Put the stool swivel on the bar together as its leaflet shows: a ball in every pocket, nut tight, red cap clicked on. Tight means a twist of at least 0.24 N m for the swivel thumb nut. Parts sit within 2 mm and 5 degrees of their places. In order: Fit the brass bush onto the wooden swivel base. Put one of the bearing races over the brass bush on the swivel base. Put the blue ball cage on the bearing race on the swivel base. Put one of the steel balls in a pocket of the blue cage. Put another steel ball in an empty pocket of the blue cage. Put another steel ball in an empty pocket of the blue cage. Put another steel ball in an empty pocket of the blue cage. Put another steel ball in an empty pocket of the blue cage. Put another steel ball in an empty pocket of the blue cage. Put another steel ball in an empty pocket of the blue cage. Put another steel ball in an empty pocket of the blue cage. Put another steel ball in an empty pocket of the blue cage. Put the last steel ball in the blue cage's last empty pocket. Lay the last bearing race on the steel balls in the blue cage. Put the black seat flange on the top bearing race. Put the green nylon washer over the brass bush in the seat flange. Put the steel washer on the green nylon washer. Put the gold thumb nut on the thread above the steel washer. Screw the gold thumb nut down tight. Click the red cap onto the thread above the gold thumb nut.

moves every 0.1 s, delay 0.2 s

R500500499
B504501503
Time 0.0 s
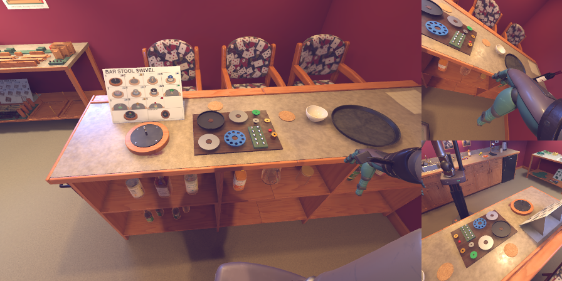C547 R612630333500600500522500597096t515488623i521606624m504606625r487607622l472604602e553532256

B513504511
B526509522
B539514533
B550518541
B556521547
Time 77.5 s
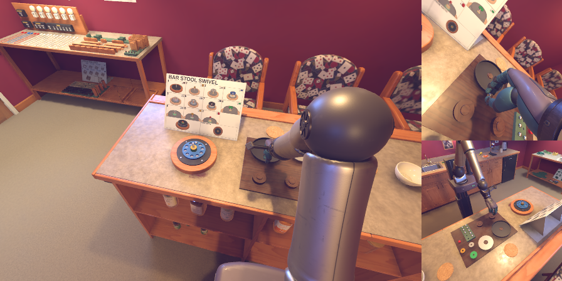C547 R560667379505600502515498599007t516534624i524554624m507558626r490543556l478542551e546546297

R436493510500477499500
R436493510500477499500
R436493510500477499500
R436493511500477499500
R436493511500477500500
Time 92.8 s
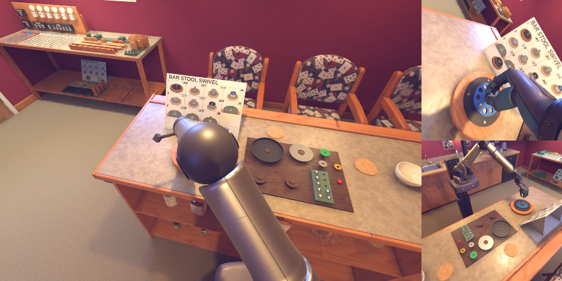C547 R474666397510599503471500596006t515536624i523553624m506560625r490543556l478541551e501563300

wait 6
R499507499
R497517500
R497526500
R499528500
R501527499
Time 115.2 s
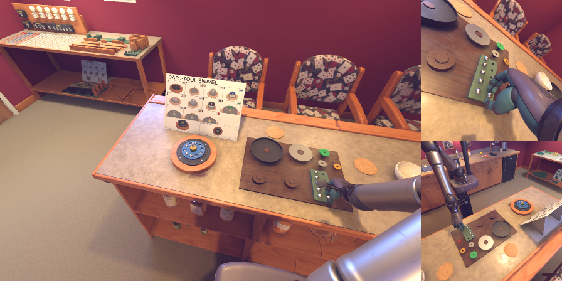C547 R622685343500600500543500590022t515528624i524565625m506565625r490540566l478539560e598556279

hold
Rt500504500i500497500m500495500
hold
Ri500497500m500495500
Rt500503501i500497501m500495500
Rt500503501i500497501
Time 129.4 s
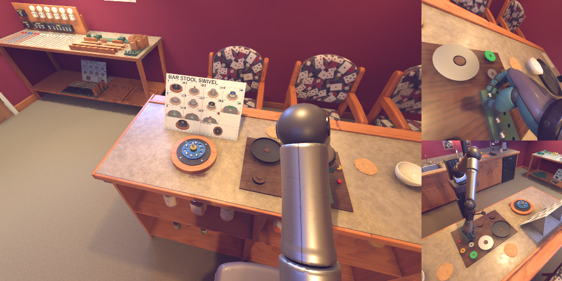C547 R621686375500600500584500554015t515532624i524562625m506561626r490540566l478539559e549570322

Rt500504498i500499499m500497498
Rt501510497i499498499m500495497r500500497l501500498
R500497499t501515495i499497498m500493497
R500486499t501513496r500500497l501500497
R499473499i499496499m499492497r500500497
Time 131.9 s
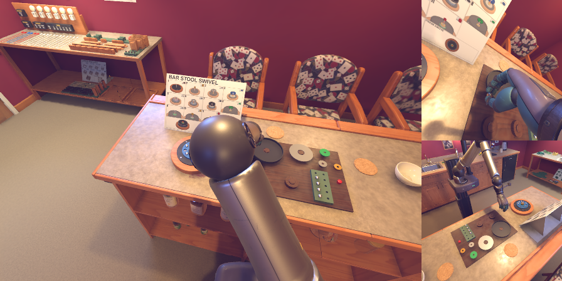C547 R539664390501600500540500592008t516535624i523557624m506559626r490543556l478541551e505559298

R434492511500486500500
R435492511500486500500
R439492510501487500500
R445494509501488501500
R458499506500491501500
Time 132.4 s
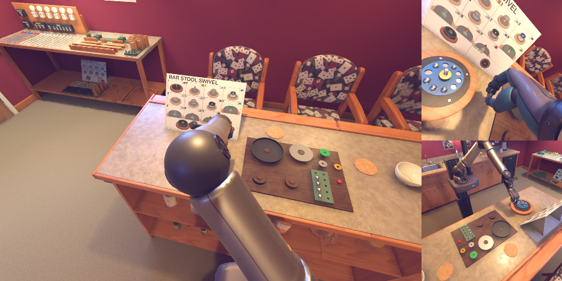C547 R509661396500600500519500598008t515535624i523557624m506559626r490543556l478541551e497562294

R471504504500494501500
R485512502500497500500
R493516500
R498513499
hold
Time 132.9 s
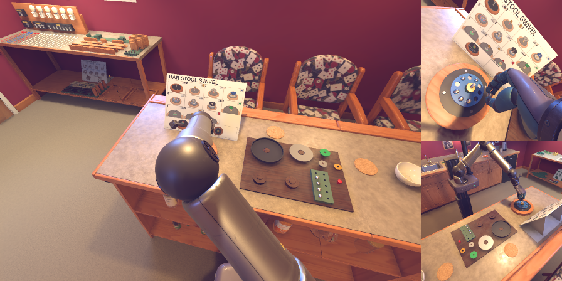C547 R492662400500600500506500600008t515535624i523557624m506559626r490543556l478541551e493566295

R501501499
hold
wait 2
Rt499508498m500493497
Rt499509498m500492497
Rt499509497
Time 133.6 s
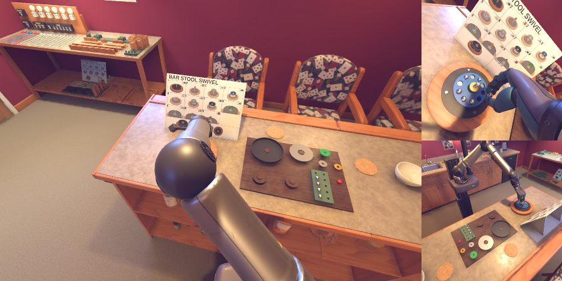C547 R491666400500600500506500600008t515535624i523557624m506559626r490543556l478541551e492568296

Rt499510497
Ri500498500m499492496
Rm499491496
hold
Rt500510497i499498499
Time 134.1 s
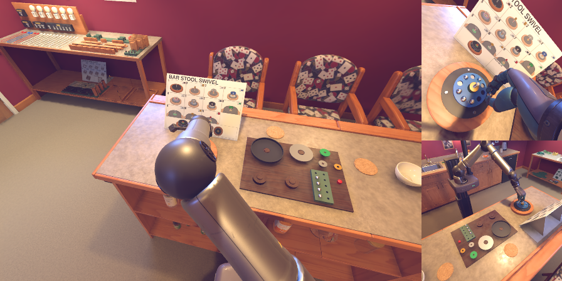C547 R491666400500600500506500600008t515535624i523557624m506559626r490543556l478541551e492568296

Rt500511496
R502498498m500491496
hold
hold
hold
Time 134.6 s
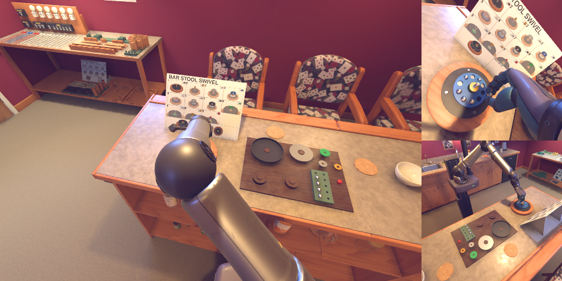C547 R491666400500600500506500600007t515535624i523556624m506559626r490543556l478541551e492568296

Rt499507498i500499500m500493497
hold
R500505499
R499514499
R499523499
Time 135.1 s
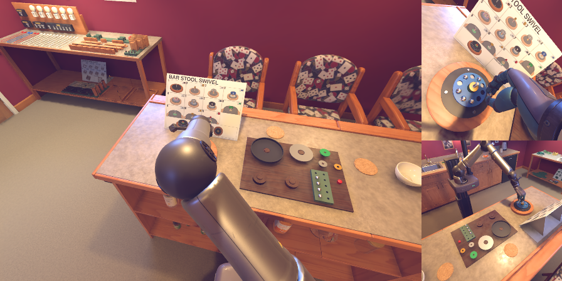C547 R491665400500600500506500600008t515534624i523556624m507559626r490543556l478541551e493567296

R499527499
R501527498
R501525498
R501520498
hold
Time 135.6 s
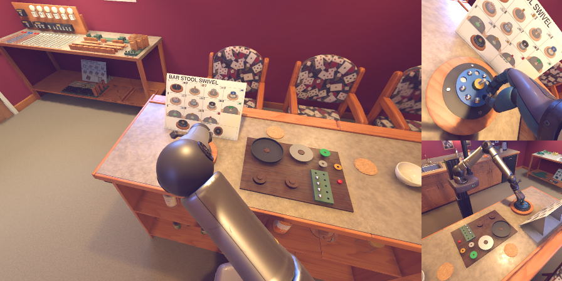C547 R491676400500600500506500600008t515534624i523556624m507559626r490543556l478541551e492572299

hold
hold
Rt499506498i500499500m499495498
Rt500502499i500499500m500498499
Rt500499500i500501500m500501500
Rt500497500i500504500m501503500
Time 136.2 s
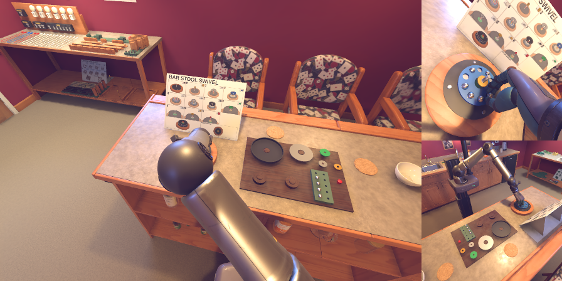C547 R491680400500600500506500600008t515534624i523556624m506558626r490543556l478541551e491574301

Rt500495500i500506500m500506500
Rt500496500
Rm500505500
Rt500499500
R501497499t500501500m500503500
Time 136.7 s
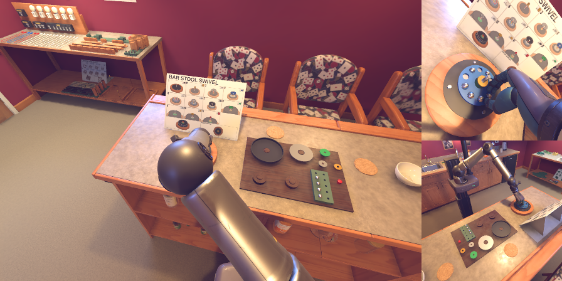C547 R491680400500600500506500600018t515529624i523561624m506563625r490543556l478541551e491574301

R501486499
R501472498i500501500m500501500r500499502l500499502e499489489
R504462497t500499500i500502500m500499500r500498504e501484485
R509461496500501500500i500502501r500499503l500498505
R517468495500503500500i500502501r500499506
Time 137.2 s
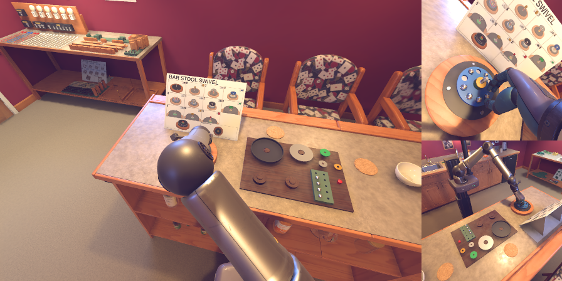C547 R491676400500600500506500600020t515529624i523562624m506567625r490543556l478541552e491572300

R526477493500505500500
R537487490500507500500r500499504l501500502
R548495487500510500500r500500502l501500502
R558500485500512500500r500500502
R563502484500513500500r500500502l500500502
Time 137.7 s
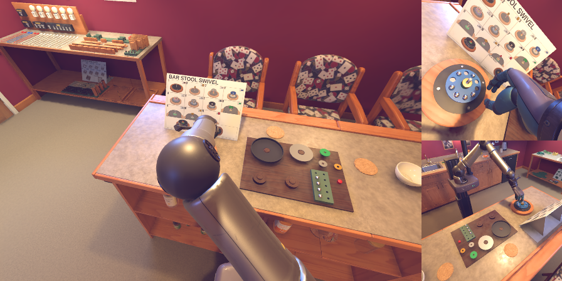C547 R499663398500600500511500599022t515528624i523565625m506566625r490540564l478539557e494565295

R565503483500513500500
R565503483500513500500
R565504482500513500500
R566503483500513500500
R566504482500513500500
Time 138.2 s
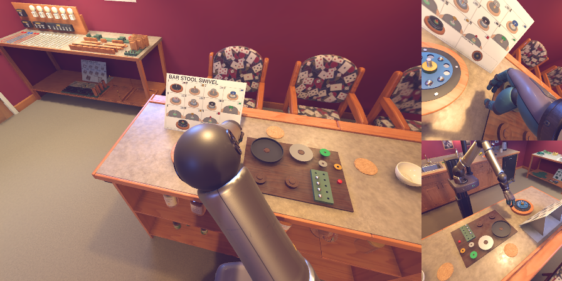C547 R525664391500600500530500595022t515528624i523565625m506566625r490540566l479539559e502559296

R565503483500513500500
R565504483500513500500
R565503483500513499500
R566503482500513499500
R565503483500513500500
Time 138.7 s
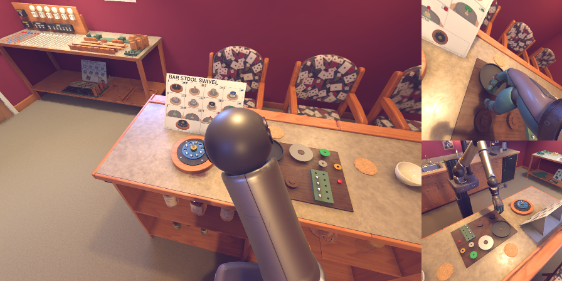C547 R553666384499600500548500588022t515528624i523565625m506566625r490540566l478539559e514555300

R565503483500513500500
R566503483500513500500
R565503483500513500500
R565504483500513500500e529505514
R565504483500513500500
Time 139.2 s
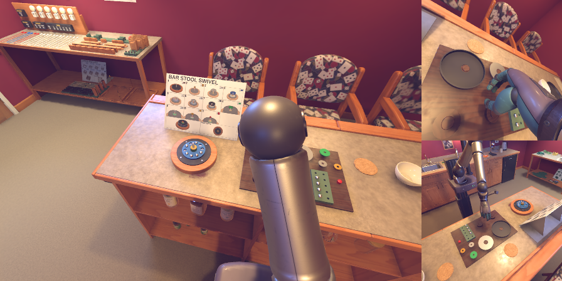C547 R581668377500600500565500576022t515528624i523565625m506566625r490540566l478539559e527554305

R564504483500513500500
R558503484500512499500
R548505486500510499500
R535510490500507500500
R523516493500505500500
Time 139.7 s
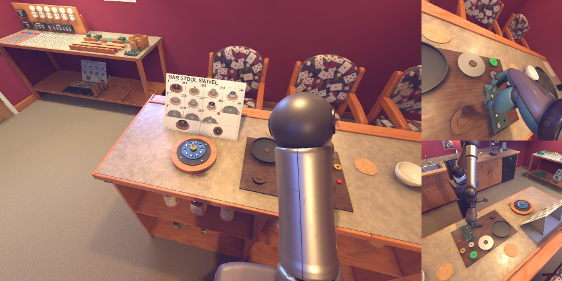C547 R609670370500600500578500562022t515528624i523565625m506566625r490540566l478539559e540556311

R513521496
R506522498
R502516498
hold
hold
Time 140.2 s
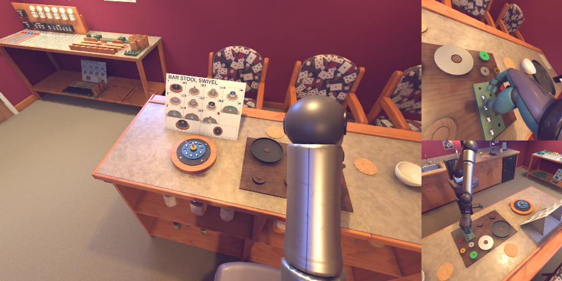C547 R619677367500600500583500556022t515528624i523565625m506566625r490540566l478539559e549561315

hold
hold
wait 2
R499500500
hold
hold
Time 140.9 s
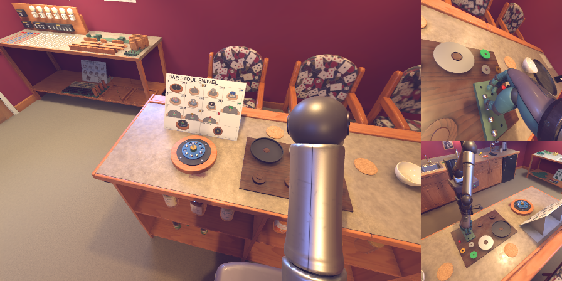C547 R619679367500600500582500557022t515528624i523565625m506566625r490540566l478539559e550561315

hold
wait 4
R501507498
R501513498
R501518498
R501516499
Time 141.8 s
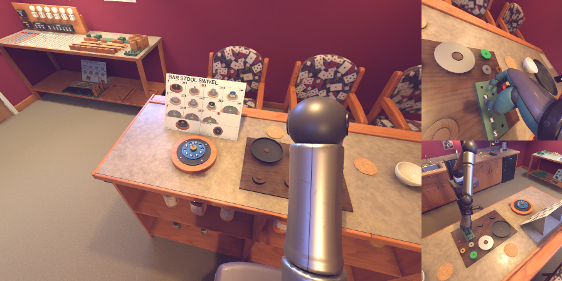C547 R619680367500600500582500557022t515528624i523565625m506566625r490540566l478539559e550562316

R500510499
hold
hold
R500500498
hold
Rt500504500i500495500m500495500
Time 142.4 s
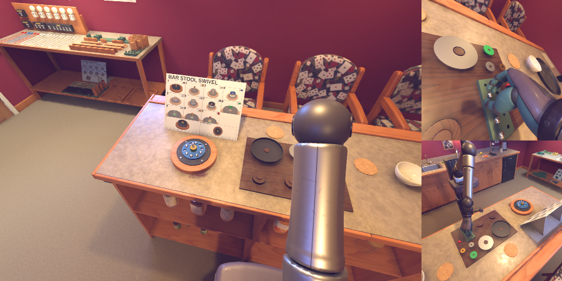C547 R619686367500600500582500557022t515528624i523565625m506566625r490540566l478539559e554564318

hold
Ri500495500m500495500
Rt500503500i500495500m500495500
Rt500503500m500495500
Rt500503500m500499500
Ri500498499m500498499
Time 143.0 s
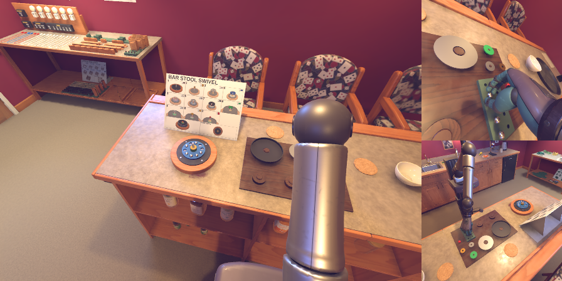C547 R619686367500600500582500557012t515532624i524559626m507560625r490540566l478539559e554564317

Rt501508497i499496498m499496497r500500498l500500498
Rt501511496i499495498m499493497r500500497l501500497
Rt501509497i499497499m500495498
R500497499i499496499m500495498r500500497l501501497
R500486499t500508498r500500497
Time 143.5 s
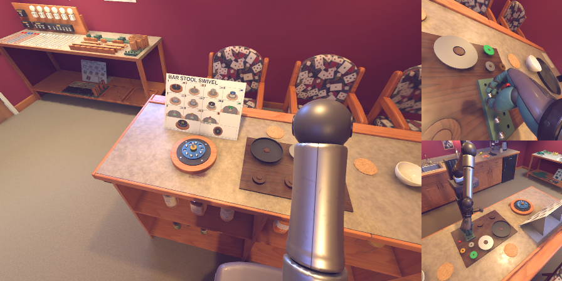C547 R619686367500600500582500557008t515534624i523556625m506559625r490540564l479539558e554564317

R499474499m500494498l500500498
R494467501500498500500r500500497l500500498
R488469502500495500500
R477476506500491500500r500501497l500501498
R466483509500488500500
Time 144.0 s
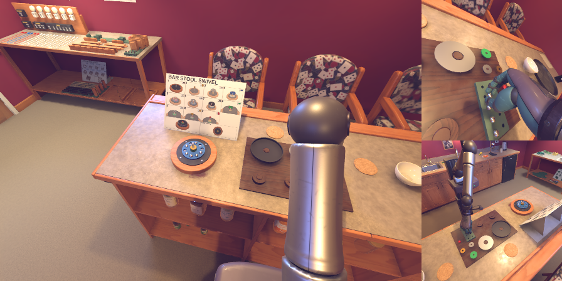C547 R618679367500600500582500557008t515534624i523555625m506558625r490540560l479540554e550561315

R452489513500483500500
R443491516500480500500i500497499r499501498l500501499
R437492518500478500500
R435492518500477500500
R434492519500477501500
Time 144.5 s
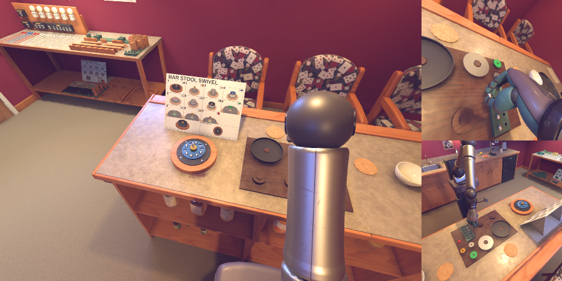C547 R603671372500600500569500572008t515534624i523555625m507558625r490541557l479541552e545554308

R434492518500477501500r500502499
R435492518500477501500
R435492518500476500500
R435492518501477500500
R434492519501477501500
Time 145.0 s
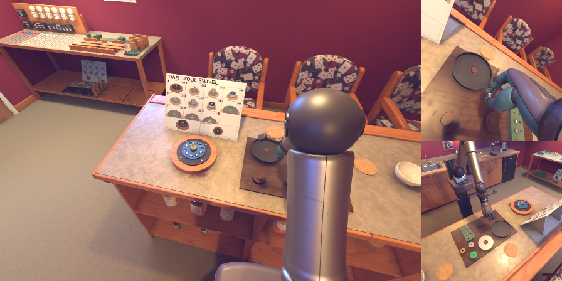C547 R574668381500600500540500592008t515534624i524555625m507558625r490543556l478542551e542549302

R434492519500477501500
R435492518500477501500
R435492518500477500500
R435492518501477501500e494507508
R435492518500476501500e493509511
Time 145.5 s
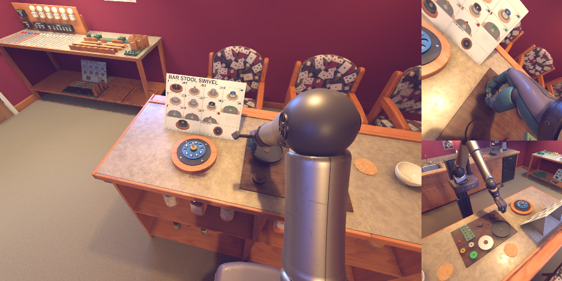C547 R545665390500600500506500600008t515534624i524555625m507558625r490543556l478542551e540549302

R435492518500476501500e494511513
R435491518500477500500t500510497m499494497e494513515
R436492518501478500500e493515517
R441492517501479501500t500509497e492517517
R447494515501481501500e492518517
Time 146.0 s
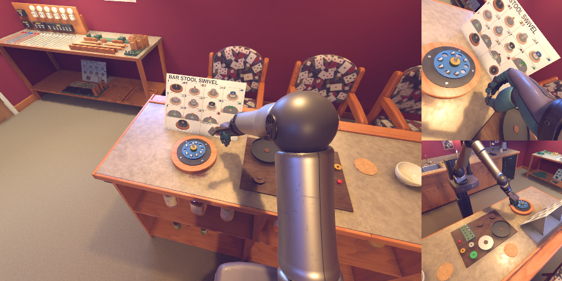C547 R516662399500600499470501595008t515534624i524555625m506558625r490543556l478542551e536553306

R459498511500485501500t500510497
R472504507500490500500t499508497
R485512503500494500500
R493516501
R498513499t500509498
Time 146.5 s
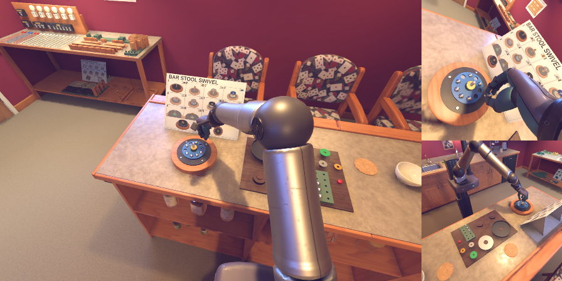C547 R494661405500600500446501584007t515534624i524555625m506558625r490543556l478542551e533560313

R501506499
hold
hold
hold
hold
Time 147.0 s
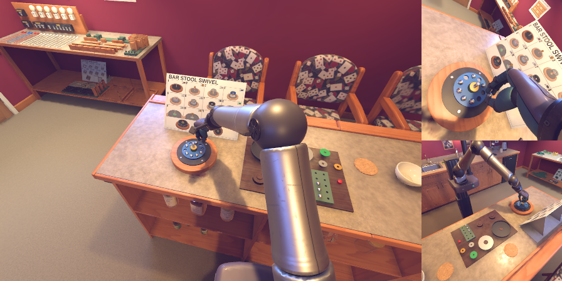C547 R492665406500600500444500583007t515534624i524555625m506558625r490543556l478542551e533563316

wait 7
R500508498
R499518497
R500526497
R500528498
R501527498
R501523498
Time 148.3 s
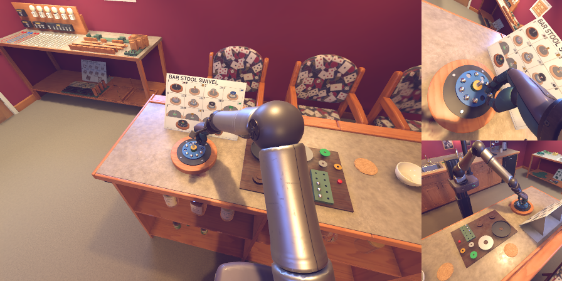C547 R492672405500600500444500583007t515534624i524555625m506558625r490543556l478542551e533565318

R501514499
hold
hold
hold
Rt500507498i499499500m500496499
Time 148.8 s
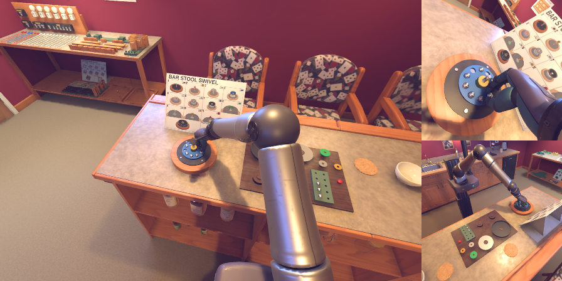C547 R492680405500600500444500583007t515534624i524555625m506558625r490543556l478542551e534570321

Rt500502500i500499500m500499500
Rt500499500i500501500m500501500
Rt500497500i500503500m500503500
Rt500495500i500505500m500505500
Rt500494500i500509500m500506500r500498504l500499502
Rt500497500i500507500r500499503l501498506
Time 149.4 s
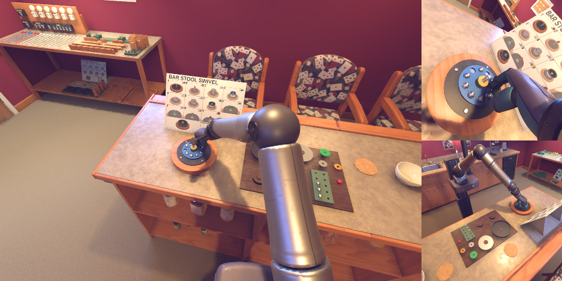C547 R492680405500600500444500583011t515532624i524556625m506560626r490543556l478542551e534570321

Rm500502500r500498507l500499504
R501497498r500499504
R501486498r500500504l500500502
R501472498r500500502
R504462498500501500500r500500502
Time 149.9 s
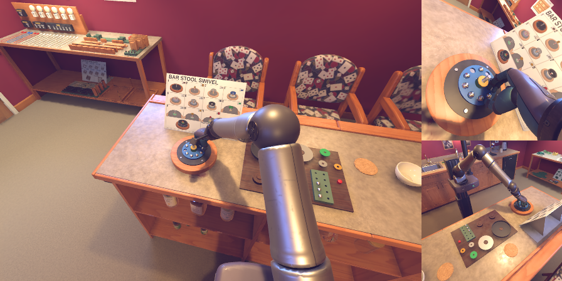C547 R492679405500600500444500583022t515528624i524565625m506566626r490541562l478540556e534570321

R508461496500503500500r500500502l500500502
R516468493500506500500r500500502
R525477490500508500500r500499501
R537488485500512500500r500499501l501499501
R548495482500517500500
